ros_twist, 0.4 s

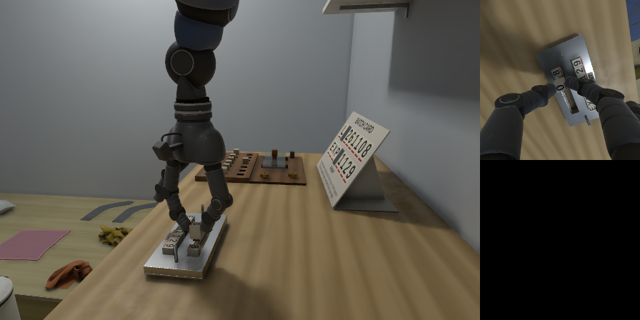R 172 -680 875, 0 1 -100, 40 92 1, 63, tips 0 -18 177, 15 17 178, -15 118 160. Base. Camera -299 -848 1122, 94 18 -27, 19 -98 -1

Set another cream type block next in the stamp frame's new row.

twist: {linear: {x: -0.001, y: -0.002, z: -0.025}, angular: {x: 0.02, y: 0.01, z: -0.02}}
gripper: {position: 0.048}
thumb: {thumb_x: 0.000, thumb_y: 0.000, thumb_z: 0.000}
index: {index_x: 0.000, index_y: 0.000, index_z: 0.000}
middle: {middle_x: 0.000, middle_y: 0.000, middle_z: 0.000}
cmd_vel: {linear: {x: 0.000, y: 0.000}, angular: {z: 0.000}}
